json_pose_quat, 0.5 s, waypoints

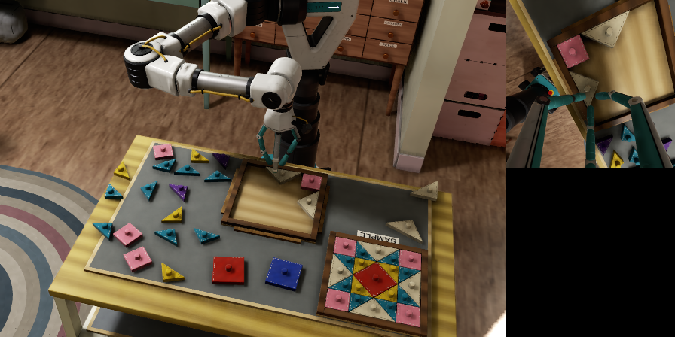R 420 -167 881, 0 1 -100, 29 -96 -1, 23, tips 0 -18 200, 16 9 200, -15 9 200. Base. Camera 1579 -434 1992, -71 13 -69, 13 99 5
{"arm": {"position": [0.420, -0.167, 0.881], "rotation": [0.004, -0.990, -0.144, -0.002], "gripper": 0.023, "thumb": [0.000, -0.018, 0.200], "index": [0.016, 0.009, 0.200], "middle": [-0.015, 0.009, 0.200]}, "base": [0.000, 0.000, 0.000]}

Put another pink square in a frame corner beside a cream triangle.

{"arm": {"position": [0.339, -0.366, 0.893], "rotation": [0.000, -0.986, -0.169, -0.001], "index": [0.015, 0.009, 0.200], "middle": [-0.015, 0.009, 0.199]}}
